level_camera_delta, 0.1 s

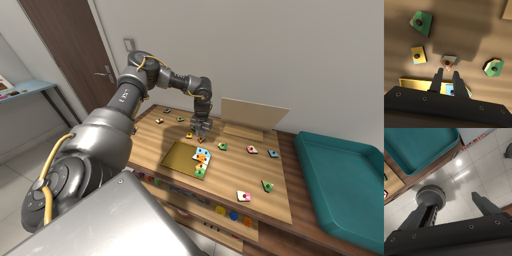R 565 246 -82, 0 100 0, 76 0 -65, 110. L 50 499 536, 2 100 3, 88 0 -47, 24. Base. Head 41 39. Camera 567, 0 64 77, 100 0 0

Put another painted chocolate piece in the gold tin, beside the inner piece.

R500500500 L503503515497507502500 B500500500
